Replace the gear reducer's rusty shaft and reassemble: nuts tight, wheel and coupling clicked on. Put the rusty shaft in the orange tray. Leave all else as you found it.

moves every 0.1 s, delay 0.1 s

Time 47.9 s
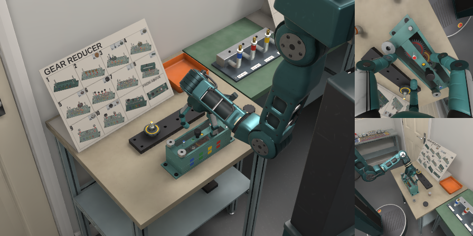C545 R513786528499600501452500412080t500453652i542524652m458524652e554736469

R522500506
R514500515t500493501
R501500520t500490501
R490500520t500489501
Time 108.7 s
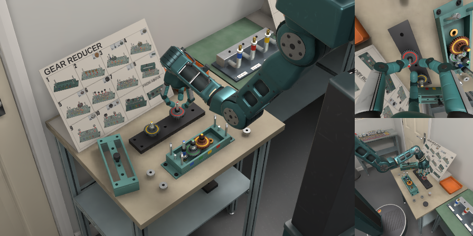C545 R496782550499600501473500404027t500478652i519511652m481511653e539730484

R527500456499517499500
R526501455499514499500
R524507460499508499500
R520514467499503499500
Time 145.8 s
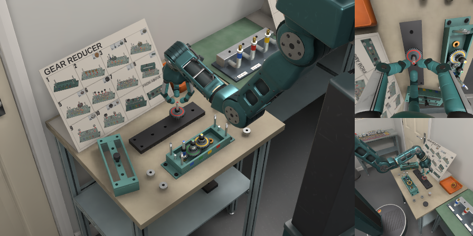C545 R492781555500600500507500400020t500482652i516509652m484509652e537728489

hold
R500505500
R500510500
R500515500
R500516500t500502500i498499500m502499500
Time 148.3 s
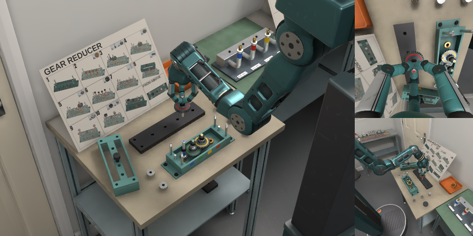C545 R500778548500600500507500400004t500490651i509505652m491505652e546733480

R533499465
R532500468
R528502472
R520508479
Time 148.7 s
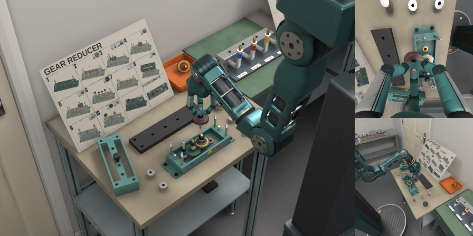C545 R513778535500600500507500400004t500490651i509505652m491505652e556736469

R512513488
R506512495
R502509499
hold
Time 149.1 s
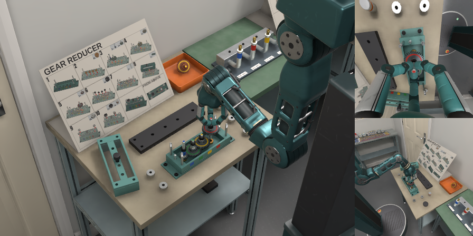C545 R519783529500600500507500400004t500490651i509505652m491505652e562737461

hold
hold
hold
hold
R499502500
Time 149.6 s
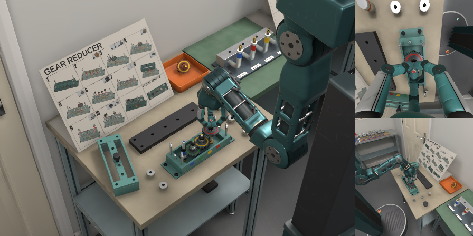C545 R519783529500600500507500400004t500490651i509505652m491505652e562737461

R499505500
R500506500
R501504500
hold
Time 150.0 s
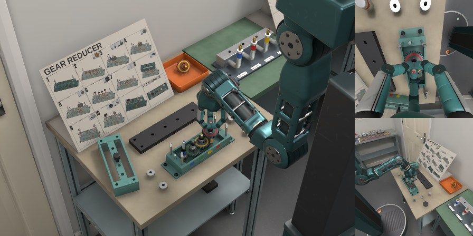C545 R519786529500600500507500400004t500490651i509505652m491505652e562737461

R500500500
hold
hold
R500502500
R500505500
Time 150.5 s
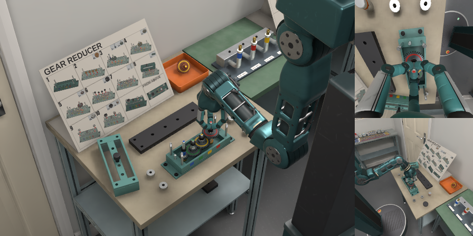C545 R519786529500600500507500400004t500490651i509505652m491505652e562737461

R500506500i484489489m516489489
R500505500t500510495i487492492m513492492
Rt500503499i496497498m504497498
R500501499t500499500i501500500m499500500
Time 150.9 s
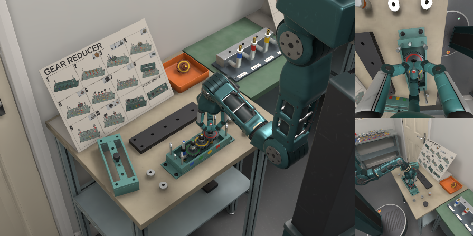C545 R519788529500600500507500400004t500490652i509505652m491505652e562737461

Rt500499500
Rt500498500i501501500m499501500
Rt500498500i502501500m498501500
Rt500495500i505503500m495503500
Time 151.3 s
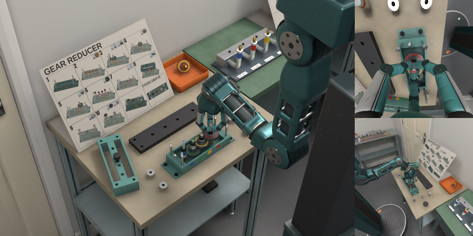C545 R519789529500600500507500400009t500487652i511506652m489506652e562737461

Rt500495500
hold
hold
hold
hold
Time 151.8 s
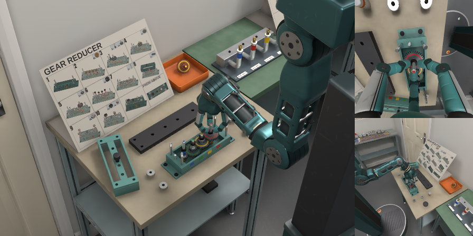C545 R519789529500600500507500400019t500482652i515509652m485509652e562737461

R500492500500498500500t500494500i505503500m495503500
R498483499500495500500t500493500i507504500m493504500
R490480497501493500500i506503500m494503500
R480482493500490500500
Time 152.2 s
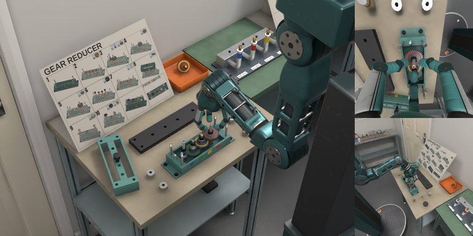C545 R517783529500600501514501401032t500476652i521512652m479512652e562737461

R467489489500489500500
R456496486500489500500
R450499484499489500500
R449500483499489501500
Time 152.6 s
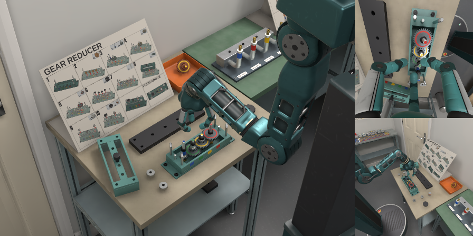C545 R500780522500600500531500405034t500475652i522513652m478513652e556736466

R449500483500489501500
R449500483500489501500
R449500483500489500500
R449500483499489500500
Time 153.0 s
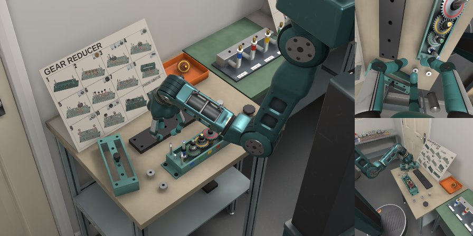C545 R477780514501600501546501411034t500475652i522513652m478513652e544734470

R448500483499489501500
R449502483500489501500
R452510483500489501500
R457517485500490501500
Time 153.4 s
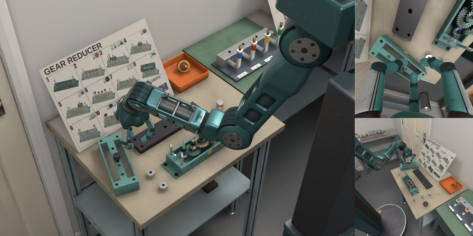C545 R455782507501600500560500420034t500475652i522513652m478513652e528729472

R468516489500492501500
R481511494500494501500
R492506498
hold
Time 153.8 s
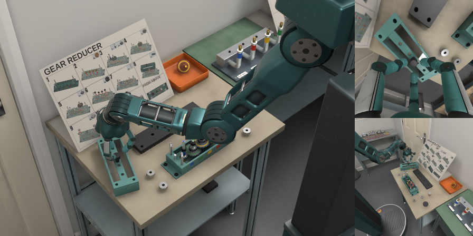C545 R445787503501600501567500426034t500475652i522513652m478513652e521726472

hold
hold
R500500500
hold
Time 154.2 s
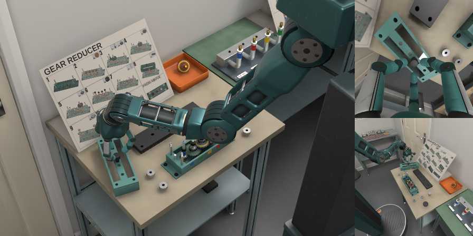C545 R445787503500600500567501426034t500475652i522513652m478513652e521726472

hold
hold
R500507500
R500514500t500502500i498499500m502499500
R500514500t500507500i493496500m507496500
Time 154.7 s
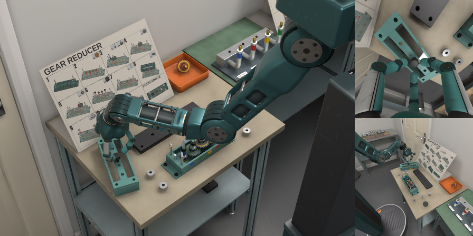C545 R445790503500600500567500426034t500475652i522513652m478513652e520725472

R500511500t500511500i490494500m510494500
R500506500t500506500i495497500m505497500
Rt500507497i491495495m509495495
Rt500515492i479488487m520489487
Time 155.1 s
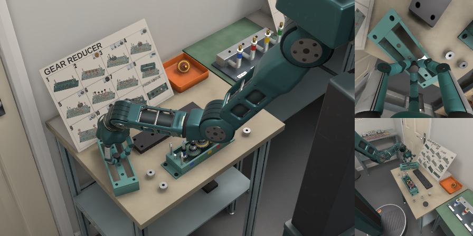C545 R445793503500600501567500426019t500483653i516509653m485509653e520725473

Rt500523486i470483477m529483478
Rt500524486i470483477m529483478
Rt500518490i476486484m523487485
Rt500515491i479488486m520489487
hold
R500495500499503500500
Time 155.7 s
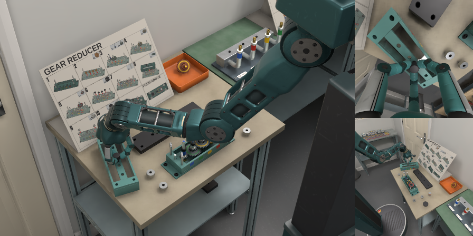C545 R445794503500600500567500426016t500484651i514508652m486508651e520725472

R500488500499508500500
R500474501500513501500t500517491i477487485m522488486
R501461501501516501500t500520489i474485482m524486483
R509452502501518500500t500522487i472483479m527484480
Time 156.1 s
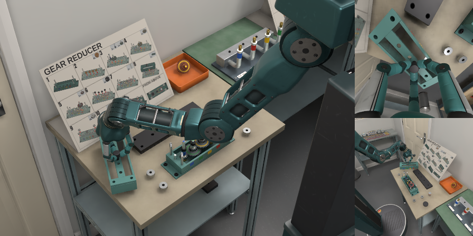C545 R445787503499600500556500417016t500484651i514508652m486508651e520725472

R520450505500519499500t500523486i470483477m528484478
R532458508500519499500m528484479
R542470511500519500500
R549483512500519499500
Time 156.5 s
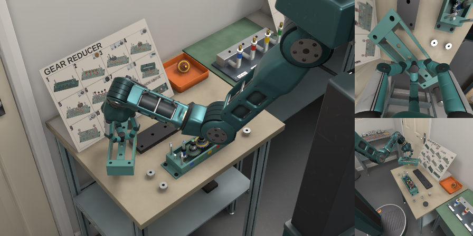C545 R455768506499600500530500405015t500485651i514508651m487508651e525728472

R551492513500519499500
R550497512500519499500
R550499512500520499500
R550499513500519499500
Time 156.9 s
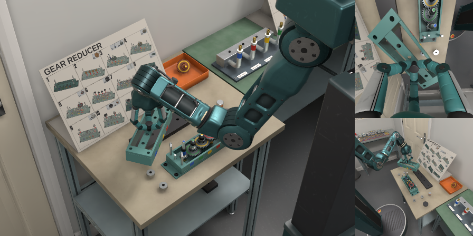C545 R474766511499600500506500400015t500485651i514508651m487508651e534731472

R550498513500519499500
R548498512500519499500
R546499511500519499500
R539500509500518499500
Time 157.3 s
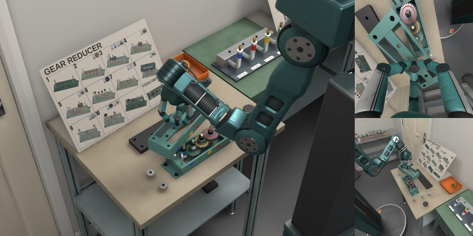C545 R498766517499600500473499404015t500485651i514508651m487508651e547735470

R528503506500516499500
R515506504501512499500
R506507501
R501505500
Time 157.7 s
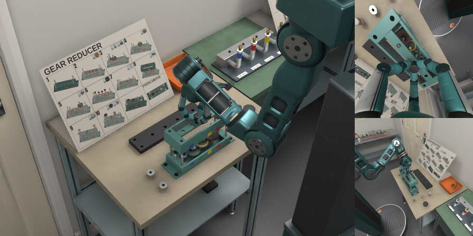C545 R508768520499600500453500412015t500485651i514508651m487508651e551736469

hold
hold
R500498500500500500500
hold
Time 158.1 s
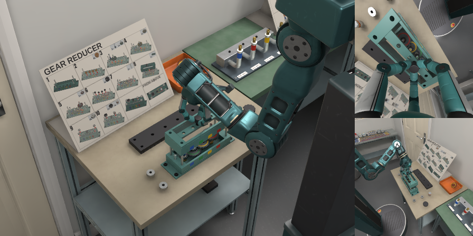C545 R508770520500600500453500412015t500485651i514508651m487508651e551736469

hold
hold
R500497500500500499500
R500498500501501498500
R500501500
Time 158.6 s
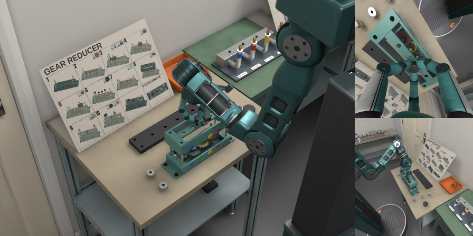C545 R508770520501600501453501412015t500485651i514508651m487508651e550736469

R500503499
R500502499
R501501500
hold
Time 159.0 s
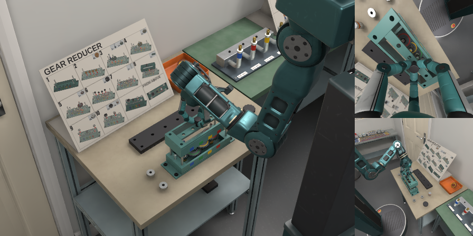C545 R508771520502600501453501412015t500485651i514508651m487508651e550736469

R500499500
hold
hold
R500503499
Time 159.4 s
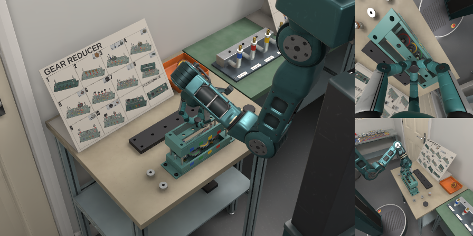C545 R508772520502600501453501412015t500485651i514508651m487508651e551736469

R500508499i471482477
R500513500i471482477
R500516500i471482477
R500517500i471482477
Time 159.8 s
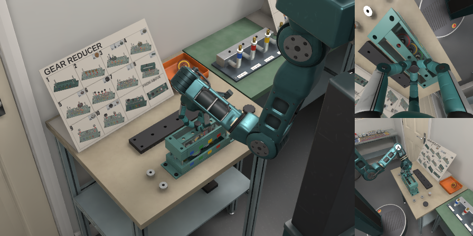C545 R508778520502600501453501412015t500485651i514508651m487508651e552736468

R500516500i471481477
R500512500i471481477
R500506499i471481477
R500502499i471481477
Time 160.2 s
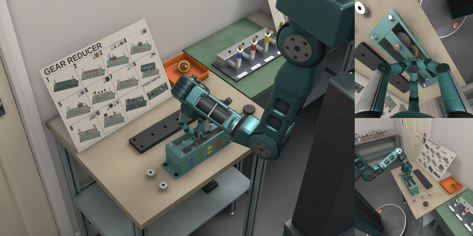C545 R508784520502600501453501412015t500485651i514508651m487508651e553736467

R500499500i471481477
Ri471481477
Ri471481477
R500501500t500517491i477485484m522488486
Rt500506497i492495496m508496496
R500500500t500499500i501500500m499500500
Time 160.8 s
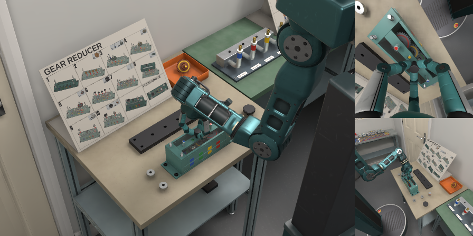C545 R508785520501600501453502412016t500484651i515508652m486508651e553736467

Rt500499500
Rt500499500i501501500m499501500
Rt500498500i501501500m498501500
Rt500495500i504502500m495503500
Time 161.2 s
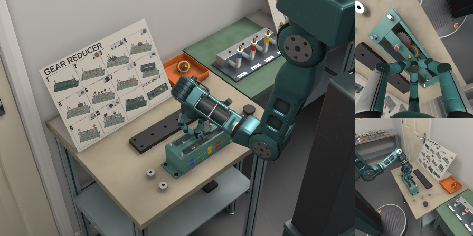C545 R508785520501600501453502412021t500482651i517510652m484509652e553736467

Rt500493500i505503500m495503500
Rt500495501m496503501
hold
Rt500499501
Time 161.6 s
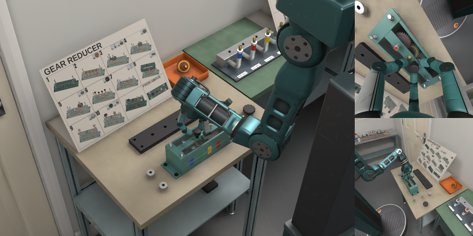C545 R508785520502600501453502412033t500475653i522513652m479512652e553736467

Rm499501500
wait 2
R500494500500499500500t500499500
R499487499500498500500
R494483496500497500500
R487483492500496500500
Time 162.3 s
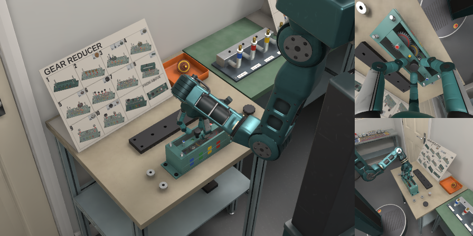C545 R508782520502600501454502411034t500474653i522513652m478513652e553736467

R477489486499495500500
R468496481499495500500
R463500478500494501500
R461501476500494501500
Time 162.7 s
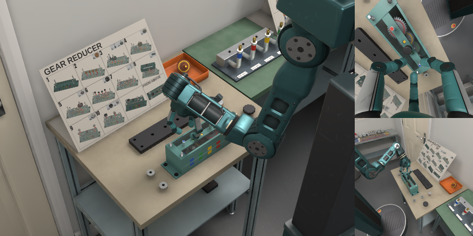C545 R497777513501600501461501408035t500474653i522513652m478513652e546735468

R460504475499494500500
R460510476499494500500
R464521478499494501500
R470530482499494501500
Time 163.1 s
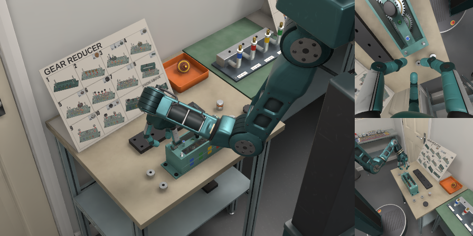C545 R479781502501600501470501405035t500474653i522513652m478513652e535732468

R480533488500494501500
R489533493500494502500
R496529497499494501500
R500523499500495501500
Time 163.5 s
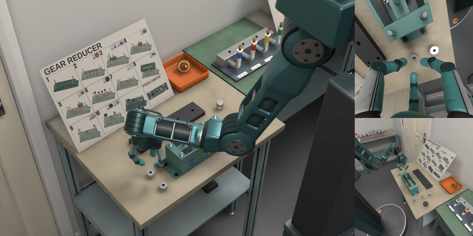C545 R471795497501600500479500402035t500474653i522513652m478513652e532731467

R500515500500497501500
R501509500
R500504501
hold
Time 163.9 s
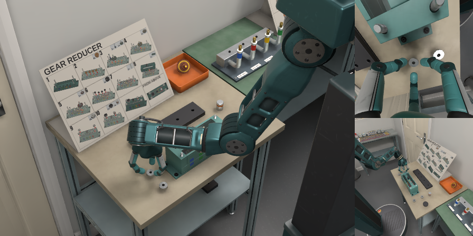C545 R472801497500600500483500402035t500474653i522513652m478513652e532731467

hold
hold
hold
R500506500
R500512500t500503500i498499500m502499500
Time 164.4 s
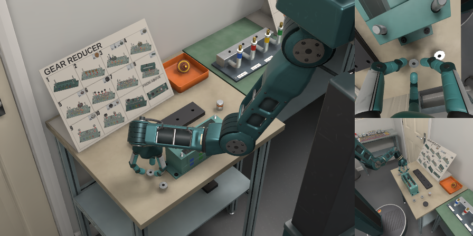C545 R471801497500600500483500402035t500474653i522513652m478513652e532731467

R499512500t500509500i493496500m507496500
R499509500t500502499i498499499m502499499
R500505500t500509496i489494495m511494495
Rt500504500i497498500m503498500
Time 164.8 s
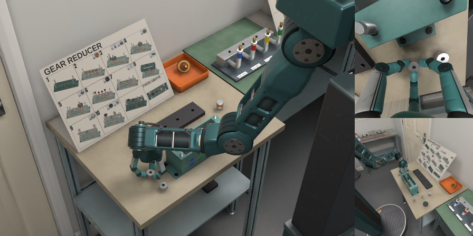C545 R471806497500600500483500402025t500480652i518510652m482510652e531731467

Rt500499501i502501501m498501501
Rt500505497i492495496m508495496
Rt500514492i481489488m518489488
Rt500519489i476486484m524486484
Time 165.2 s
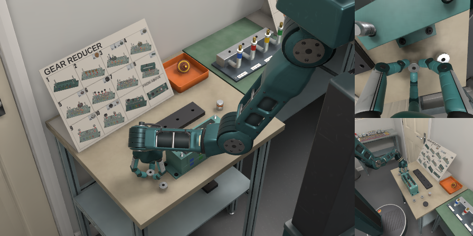C545 R471806497500600500483500402021t500481651i516509651m484509651e531731467

R500499501500499500500t500518491i478487486m522487486
R500493501500498500500t500517491
R502486502500498500500
R506477505500496501500
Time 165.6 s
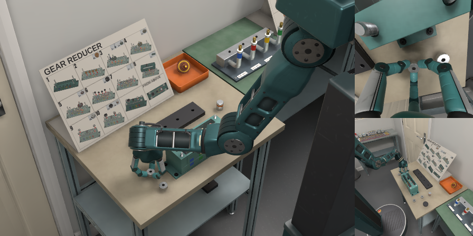C545 R471804497500600500485500401019t500482651i516509650m485509650e532731467

R510470508500493500500
R515467512500492500500
R519467515500492500500
R521469517500492500500
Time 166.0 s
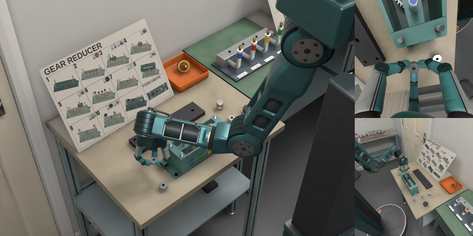C545 R477791502499600500495500400019t500482651i516509650m485509650e541734467

R521472519500492500500
R519482516500492499500
R515493513501493499500
R510502509501495500500
